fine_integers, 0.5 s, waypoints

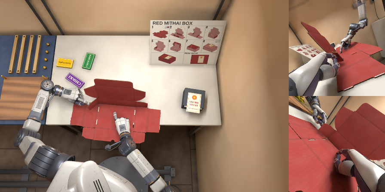R 381 125 786, 29 24 -93, 71 60 37, 0, tips 33 78 94, 29 110 121, 5 40 64, -10 37 58, -22 38 54. L 383 373 811, -3 -54 -84, -35 79 -50, 0, tips 32 -78 95, 28 -107 122, 6 -40 64, -10 -38 59, -22 -38 55. Base. Camera 201 -121 2188, 27 12 -96, 43 -90 0
38068,12453,78561,12280,26638,5104,0,3297,7794,9403,2896,11007,12106,536,4002,6402,-981,3734,5845,-2215,3789,5438,38280,37282,81089,5005,-28536,8304,0,3213,-7794,9462,2846,-10733,12217,571,-4048,6434,-985,-3784,5861,-2224,-3791,5467,0,0,0

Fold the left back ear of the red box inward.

37995,12088,77223,12382,26823,4345,0,3312,7783,9434,2762,9002,12572,534,4004,6393,-983,3739,5836,-2181,3747,5396,38729,30841,81813,8838,-27252,9031,0,3204,-7788,9460,2984,-11154,12067,568,-4006,6439,-987,-3785,5846,-2204,-3713,5482,-3,-1,-1
